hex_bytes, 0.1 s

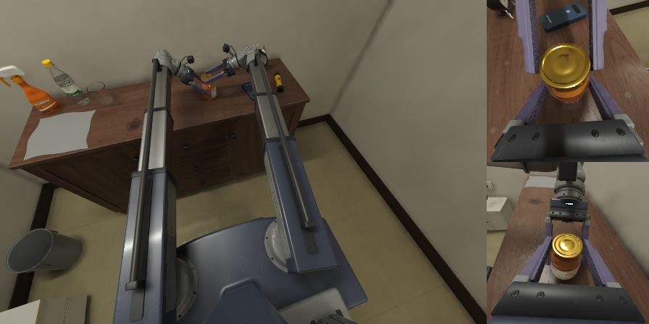R -178 546 814, -91 42 -7, -8 -1 100, 60. L -181 613 815, 71 70 9, 12 1 -99, 71. Camera 655, 0 86 52, 100 0 0

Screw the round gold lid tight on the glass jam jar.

7FB8017F773E7FE85F6118008008008008008003C0
